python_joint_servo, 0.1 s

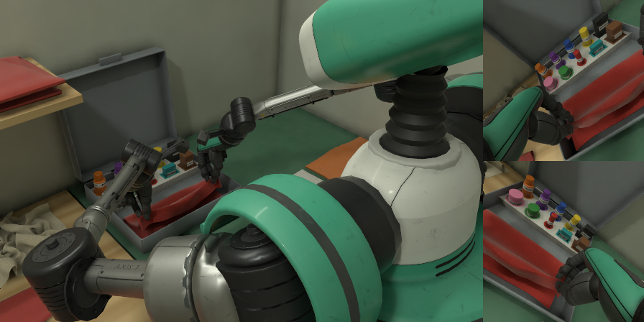R joints 92 34 -108 83 -118 48 -118, 601 -115 68, -11 5 -99, 99 6 -11, 0, tips 18 43 122, 23 57 125, 4 53 124, -10 43 56, -22 42 51. L joints 71 31 -78 83 45 -65 57, 596 88 71, -11 -5 -99, -99 0 11, 0, tips 16 -35 125, 25 -48 125, 7 -51 126, -10 -43 56, -22 -42 51. Torso joints 258. Base. Camera -194 457 789, 63 -53 -56, -64 -77 0
right.servo_j([1.607, 0.590, -1.884, 1.443, -2.056, 0.846, -2.067])
right.gripper.move(0.000)
right.move_thumb(0.018, 0.043, 0.122)
right.move_index(0.023, 0.057, 0.125)
right.move_middle(0.004, 0.053, 0.124)
right.move_ring(-0.010, 0.043, 0.056)
right.move_little(-0.022, 0.042, 0.051)
left.servo_j([1.246, 0.541, -1.367, 1.447, 0.794, -1.140, 1.003])
left.gripper.move(0.000)
left.move_thumb(0.016, -0.035, 0.125)
left.move_index(0.025, -0.048, 0.125)
left.move_middle(0.007, -0.051, 0.126)
left.move_ring(-0.010, -0.043, 0.056)
left.move_little(-0.022, -0.042, 0.051)
torso.move(0.258)
base.move(0.000, 0.000, 0.000)

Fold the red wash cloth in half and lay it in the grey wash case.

right.servo_j([1.589, 0.586, -1.886, 1.436, -2.020, 0.854, -2.088])
right.move_thumb(0.019, 0.068, 0.109)
right.move_index(0.020, 0.040, 0.118)
right.move_middle(0.005, 0.041, 0.117)
right.move_little(-0.021, 0.042, 0.051)
left.servo_j([1.231, 0.536, -1.369, 1.435, 0.820, -1.153, 0.989])
left.move_thumb(0.019, -0.072, 0.107)
left.move_index(0.018, -0.032, 0.118)
left.move_middle(0.004, -0.033, 0.116)
left.move_little(-0.021, -0.042, 0.051)
